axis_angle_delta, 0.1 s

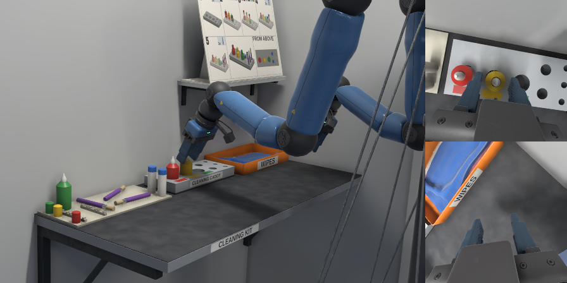R 428 -274 97, 42 0 -91, -52 -82 -24, 50. L 602 119 88, 46 2 -89, 3 -100 0, 47. Base. Camera -567 1476 517, 61 -77 -21, -78 -63 5

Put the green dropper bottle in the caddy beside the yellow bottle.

right position: 0.0 0.0 0.0
left position: -0.2 1.6 2.9; rotation: 0.12 -0.99 0.00 0.7; gripper: 5.1
base: 0.0 0.0 0.0
